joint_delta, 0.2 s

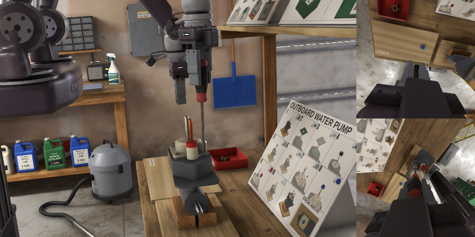R joints -9 16 27 93 0 45 55, 446 -131 391, -2 -1 -100, -71 -70 2, 32. L joints -1 10 63 72 0 34 1, 437 185 285, 1 0 -100, 0 -100 0, 19. Torso joints 997. Base. Camera 267 -1110 533, 12 97 -23, 99 -14 -7

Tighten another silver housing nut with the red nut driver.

R499496502503501493781490 B500500500
